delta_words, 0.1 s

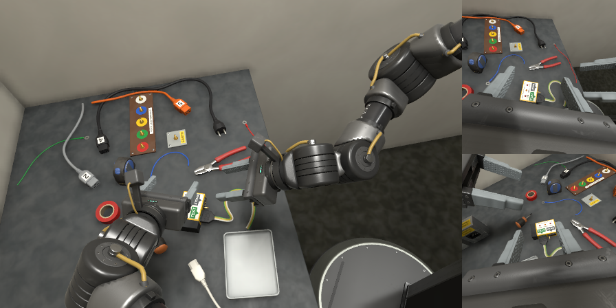R -53 640 334, -82 55 15, 18 0 98, 57. L -163 620 322, 15 56 81, 98 0 -18, 83. Base. Camera 849, -6 84 54, 100 7 0

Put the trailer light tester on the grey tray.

R down 22 tipaway 0 L down 22 tipaway 0 B500500500
